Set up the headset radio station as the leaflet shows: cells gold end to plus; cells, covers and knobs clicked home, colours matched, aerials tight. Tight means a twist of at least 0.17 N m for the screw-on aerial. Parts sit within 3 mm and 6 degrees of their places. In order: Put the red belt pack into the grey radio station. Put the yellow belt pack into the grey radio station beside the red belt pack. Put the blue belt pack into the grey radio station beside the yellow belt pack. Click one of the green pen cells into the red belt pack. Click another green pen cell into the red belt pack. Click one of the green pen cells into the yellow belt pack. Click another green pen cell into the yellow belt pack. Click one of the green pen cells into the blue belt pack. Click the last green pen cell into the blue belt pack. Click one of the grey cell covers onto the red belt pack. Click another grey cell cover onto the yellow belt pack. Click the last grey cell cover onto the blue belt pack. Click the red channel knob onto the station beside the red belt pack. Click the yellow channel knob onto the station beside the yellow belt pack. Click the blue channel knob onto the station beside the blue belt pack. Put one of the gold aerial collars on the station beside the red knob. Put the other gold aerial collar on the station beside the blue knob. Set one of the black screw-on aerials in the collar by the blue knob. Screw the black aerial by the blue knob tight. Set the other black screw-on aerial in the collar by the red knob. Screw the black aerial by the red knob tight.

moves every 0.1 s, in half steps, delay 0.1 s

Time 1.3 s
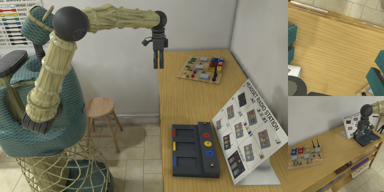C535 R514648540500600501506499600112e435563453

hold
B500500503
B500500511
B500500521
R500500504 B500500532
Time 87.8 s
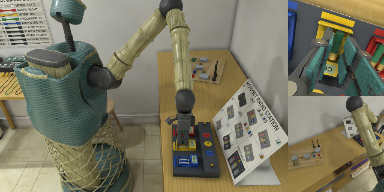C535 R537708457500600500509500600020e530580555

R499500502502500501481
hold
hold
hold
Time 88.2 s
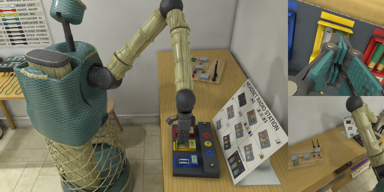C535 R537708457500600500509500600000e530581555

R500502500
R500508500
R498514499
R497516501
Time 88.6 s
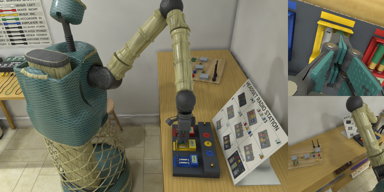C535 R537710457500600500509500600000e531581554

R497514501
hold
hold
R497502501
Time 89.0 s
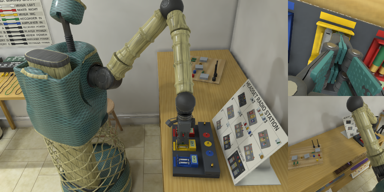C535 R537711457500600500509500600000e531581553

R499486502e501502514
R499468509e496498530
R508452539
R515450573500502500520
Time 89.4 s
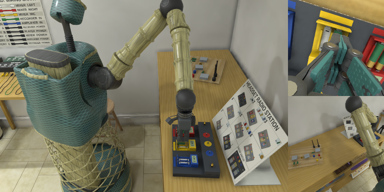C535 R538706461500600500509500600000e529580560

R522462603e472492613
R526480619500502500500e472500620
R528494624500504500500e470506621
R528500624502506501500e465510616
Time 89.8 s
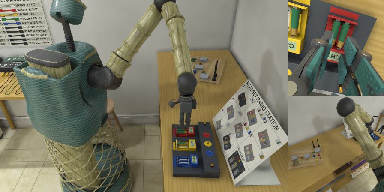C535 R543701485500600499511501599020e522579586

R528500624502506501500e461516612
R528500624503504499500e457520611
R528502624501504498500e452522608
R528502624501506498500e447524604
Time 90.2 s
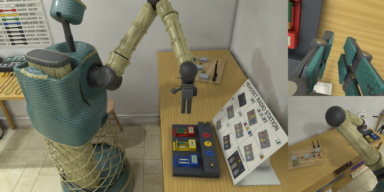C535 R549701512500600499515501599020e513584611

R528502624503506499500e443528599
R528502624503506499500e442532593
R530502624e437534589
R530500624502504501500e436534583
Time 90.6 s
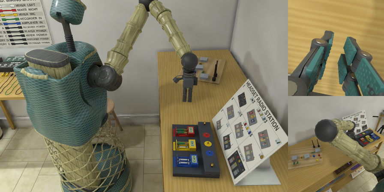C535 R555702539500600499519501598020e499592633

R528500624502506501500e436536576
R529500625503506499500e434534570
R530500624503506499500e437536565
R530502624503506499500e439536557
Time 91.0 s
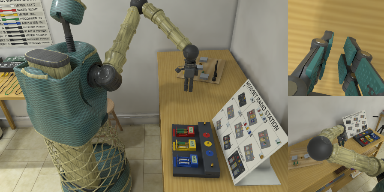C535 R561702565500600499524501597020e485601649

R529502625503504499500e441536551
R528500624501504498500e445534544
R529500625501506498500e449534540
R531502626503506499500e457534535
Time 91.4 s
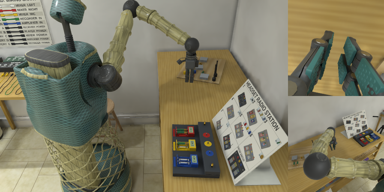C535 R567702593500600499527501596020e472609660

R530502624503506499500e462534529
R530500624503506499500e466532527
R529500625e473530523
R531500626503504499500e479530520
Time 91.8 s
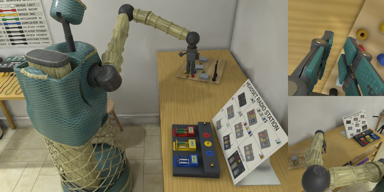C535 R573703619500600499531501595020e465617666

R532502625503506499500e485532519
R531500626503506499500e489528515
R531500626501506498500e495526513
R529500625e500526512
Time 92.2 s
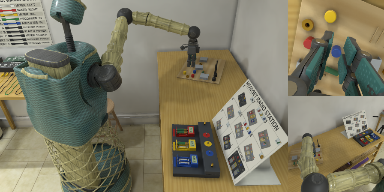C535 R579704646499600499535501594020e462624670

R531502626503504499500e507530511
R530502624503506499500e514528508
R531508622e519528507
R527514613e522530506
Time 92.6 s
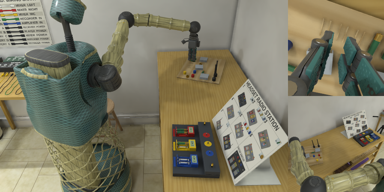C535 R584705673499600498538502593020e465631672

R520524585e522530506
R515530555
R508518526
R505504507504502498500
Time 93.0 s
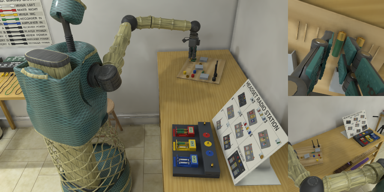C535 R587711686499600499538501593020e469636673

R502496501
hold
R500502500
R500518500
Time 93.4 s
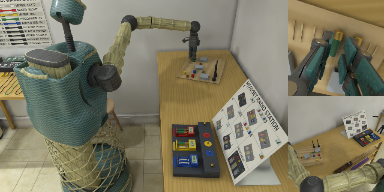C535 R588710686500600500539500592020e469636673

R500534500
R500534500
R500522500e504516505
hold
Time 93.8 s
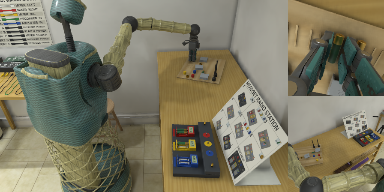C535 R588717686500600500539500592020e469639674

hold
R500500500
R500500500500500500488
hold
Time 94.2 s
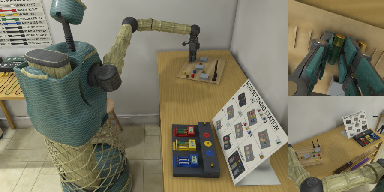C535 R588717686500600500539500592020e469639674

hold
hold
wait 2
R499482497
R498464492500502500500
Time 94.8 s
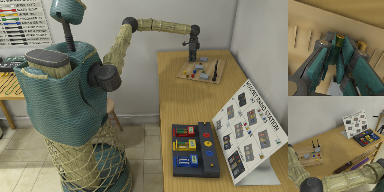C535 R588717686500600500539500592013e469638674

R490450464500504500500e487472495
R483448433500506500500e478466494
R479458405499514502500e478470494
R474474386496524502500e481474493
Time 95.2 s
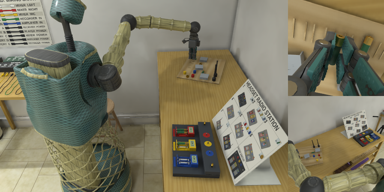C535 R586707676500600501542499591013e465632672

R472488380496534502500e484482495
R470494379494542503500e492490498
R470496379494546503500e501494498
R472498380495548504500e506494497
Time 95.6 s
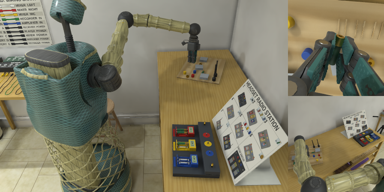C535 R580704651499600498565502576013e463628671

R471498377495548504500e515494495
R471498377495548504500e522496494
R470498379497548505500e530496492
R472498380496548507500e537494489
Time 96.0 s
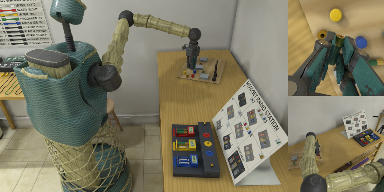C535 R574704624496600498587505549013e467626670

R473498378496550507500e542494487
R472498376497550505500e551494483
R471498377497548505500e556492479
R470498379497546505500e561490475
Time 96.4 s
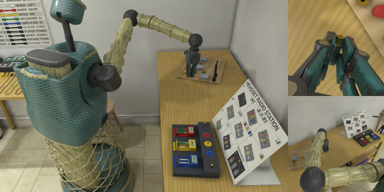C535 R568703598491600499599509514013e478624666

R470498379497548505500e570494471
R471498377499548506500e578494464
R473498378499548506500e585494457
R473498378500548504500e587490449
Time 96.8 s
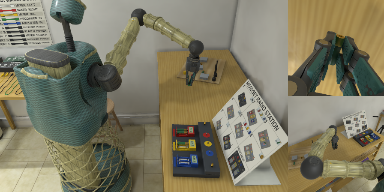C535 R562703572487599503597513479013e494622658

R472496380500548504500e590492443
R470496379500548504500e593494434
R471498377500548504500e596494426
R472498380502548504500e596496417
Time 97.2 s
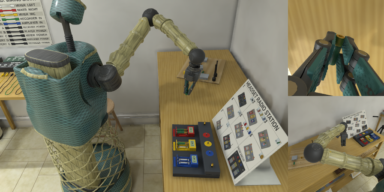C535 R557702546486599508583516447013e514620644

R472498380502548504500e595496407
R472498380502546504500e591498402
R474496381502546504500e589500394
R472496380502548504500e584500387
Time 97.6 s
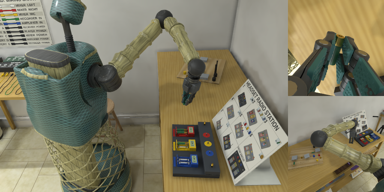C535 R551702520488598516559520422013e534619622

R472498380501548503500e576502380
R472498380502546501500e568506378
R472496380502548501500e563510370
R473498383503546502500e554514370
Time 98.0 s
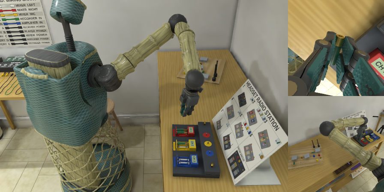C535 R546701493493597522527523406013e550619595

R474498381503542502500e547514366
R472500380503538499500e539518368
R472506385501530498500e532522373
R475514395500520500500
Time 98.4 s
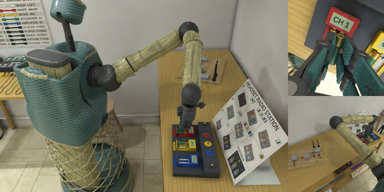C535 R540701467499597526497526403013e559623566

R480522422
R488528449498502499500
R494518478
R498504496498500499500
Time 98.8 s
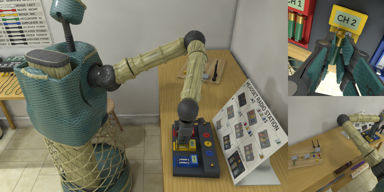C535 R537707452501596527491526404013e562626552

hold
hold
hold
hold
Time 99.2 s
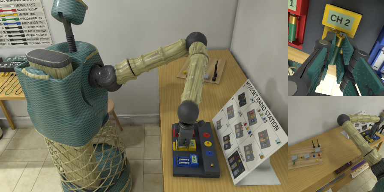C535 R537707452501597526491526404013e561626553

R493498505
R493498505
hold
R499500502
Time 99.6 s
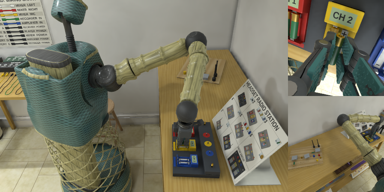C535 R536706452501597526491526404013e561626553

hold
hold
R507510495
R510516494501500503500
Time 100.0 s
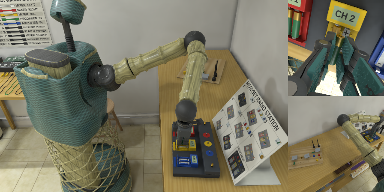C535 R536706453501597526491526404013e561626553

R506510497
R500500500
hold
hold
